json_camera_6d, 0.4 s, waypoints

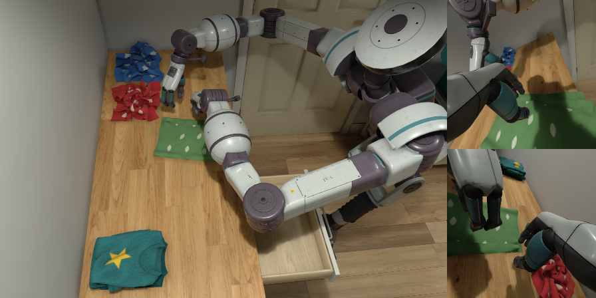R -208 -216 1560, -3 56 83, -54 69 -49, 38, tips 21 29 153, 30 87 154, 6 87 154. L -85 -141 1507, -7 56 83, 48 74 -46, 38, tips 21 -29 153, 30 -87 154, 6 -87 154. Base. Camera 2019, 5 -61 -79
{"right": {"position": [-0.208, -0.216, 1.560], "rotation": [0.842, 0.458, -0.284, -0.538, 0.689, -0.486], "gripper": 0.038, "thumb": [0.021, 0.029, 0.153], "index": [0.030, 0.087, 0.154], "middle": [0.006, 0.087, 0.154]}, "left": {"position": [-0.085, -0.141, 1.507], "rotation": [0.873, -0.368, 0.320, 0.483, 0.744, -0.462], "gripper": 0.038, "thumb": [0.021, -0.029, 0.153], "index": [0.030, -0.087, 0.154], "middle": [0.006, -0.087, 0.154]}, "base": [0.000, 0.000, 0.000]}

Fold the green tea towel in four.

{"right": {"position": [-0.226, -0.198, 1.545], "rotation": [0.510, 0.699, -0.502, -0.859, 0.379, -0.345], "gripper": 0.038, "thumb": [0.022, 0.029, 0.153], "index": [0.030, 0.087, 0.154], "middle": [0.006, 0.087, 0.154]}, "left": {"position": [-0.160, -0.087, 1.456], "rotation": [0.619, -0.601, 0.505, 0.783, 0.516, -0.347], "gripper": 0.038, "thumb": [0.022, -0.029, 0.153], "index": [0.030, -0.088, 0.154], "middle": [0.006, -0.087, 0.154]}, "base": [0.000, 0.000, 0.000]}
